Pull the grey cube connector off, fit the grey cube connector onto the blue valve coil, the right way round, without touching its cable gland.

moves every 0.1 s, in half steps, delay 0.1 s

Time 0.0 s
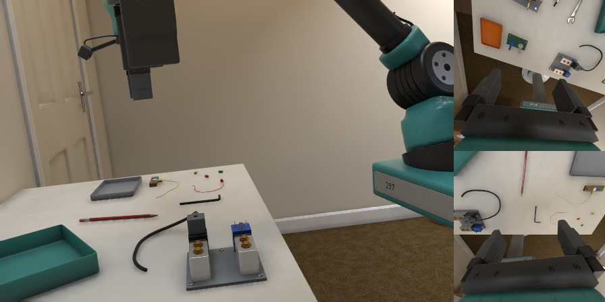C511 R453513486500600500474500596094 L484500349500600500473500596094

hold
L499504509500508500500
L500510523500522500500
L500518539500532500500
L499526553500538500500
L500534563500540500500
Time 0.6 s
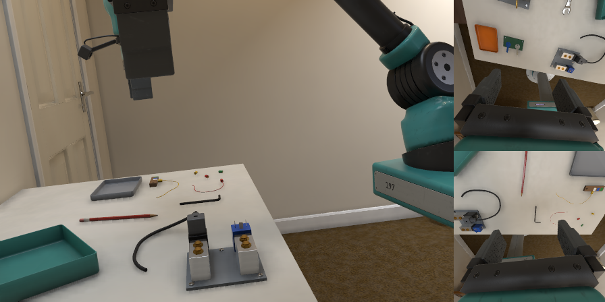C511 R453513486500600500474500596094 L484504357500600500494500600094

L501540566500538500500
L500542567500538500500
L498544569500538500500
L500544570500538500500
L500546570500540500500
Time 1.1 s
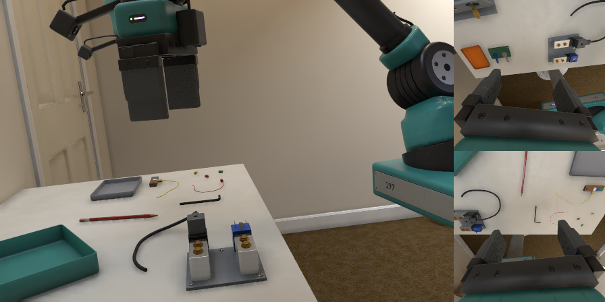C511 R453513486500600500474500596094 L484515376500600500530500595094

L500544567500540500500
L500544567502538501500
L498544569502538501500
L500544570500538500500
L501544568500538500500
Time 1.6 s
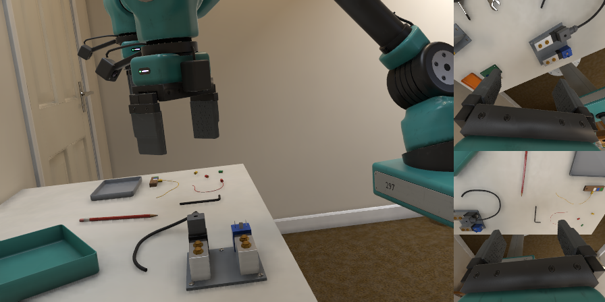C511 R453513486500600500474500596094 L484526393500600500560500580094

L500544567500538500490
L498544569500538500500
L500546570500540500480
L500542563500540500500
L498538557502540501488
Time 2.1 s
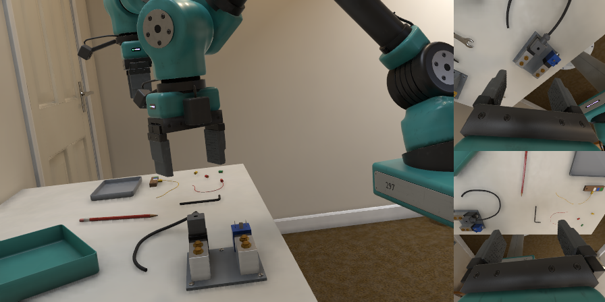C511 R453513486500600500474500596094 L484539413500600499587500550074

L500534547502538501500
L500528535500538500489
L500526519500536500500
L499528509500534500500
L500528504500526500500
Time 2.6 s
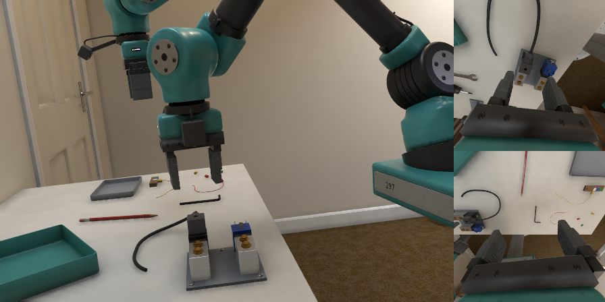C511 R453513486500600500474500596094 L484548421500600500599500517054

L499526502500518500500
L500518500500510500500
L500510500
L500506500
hold
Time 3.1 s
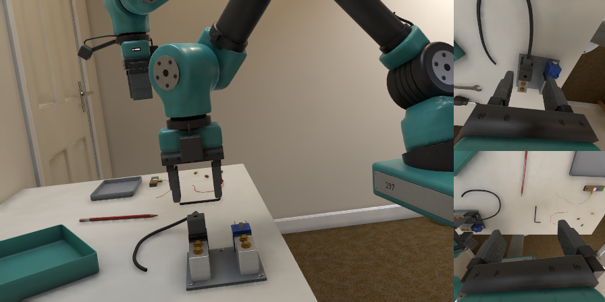C511 R453513486500600500474500596094 L484552421500600500600500508054

hold
L500502500
L498510496
L496522491500500500494
L493534489
L494540490500500500490
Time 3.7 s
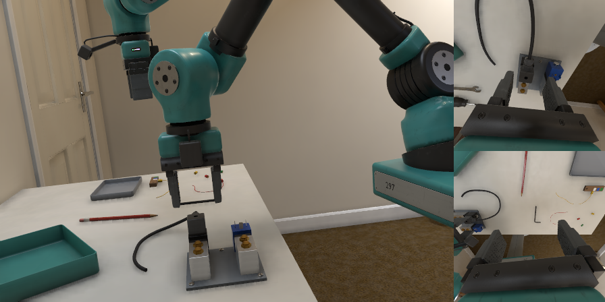C511 R453513486500600500474500596094 L483554420500600500600500508052

L495538492
L498534496500498500495
L498526499
L500514500
hold
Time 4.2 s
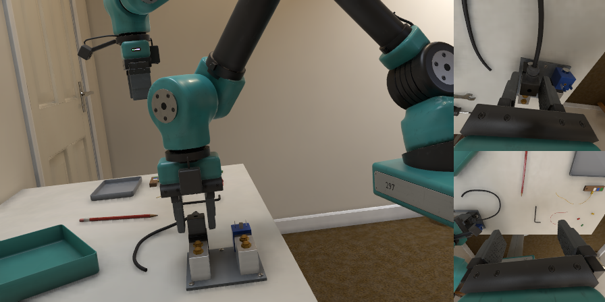C511 R453513486500600500474500596094 L482564418500600500600500509037

hold
L500500500500500500463
hold
hold
hold
